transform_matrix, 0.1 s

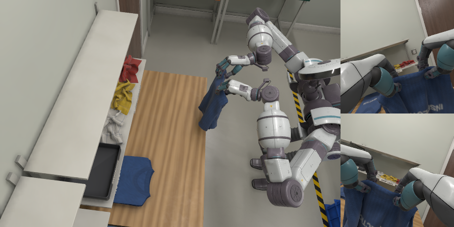R 663 -8 1183, 51 31 -80, 84 0 54, 2, tips 22 47 152, 30 68 154, 5 70 154. L 663 104 1180, 51 -31 -80, -84 -1 -54, 1, tips 23 -49 152, 29 -71 154, 6 -70 154. Base. Camera 905 1023 2194, 1 -59 -81, -99 -11 7
right matrix: -0.171 0.840 0.515 0.663 0.949 0.001 0.314 -0.008 0.263 0.543 -0.798 1.183; gripper: 0.002; thumb: 0.022 0.047 0.152; index: 0.030 0.068 0.154; middle: 0.005 0.070 0.154
left matrix: -0.160 -0.844 0.512 0.663 -0.951 -0.008 -0.310 0.104 0.265 -0.536 -0.801 1.180; gripper: 0.001; thumb: 0.023 -0.049 0.152; index: 0.029 -0.071 0.154; middle: 0.006 -0.070 0.154
base: 0.000 0.000 0.000

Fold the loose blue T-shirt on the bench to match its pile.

right matrix: -0.167 0.849 0.502 0.651 0.951 0.004 0.310 0.013 0.261 0.529 -0.808 1.166; gripper: 0.000; thumb: 0.024 0.068 0.144; index: 0.029 0.056 0.148; middle: 0.006 0.064 0.151
left matrix: -0.154 -0.852 0.500 0.651 -0.951 -0.009 -0.308 0.126 0.267 -0.523 -0.810 1.164; gripper: 0.000; thumb: 0.024 -0.069 0.144; index: 0.029 -0.055 0.148; middle: 0.006 -0.064 0.150
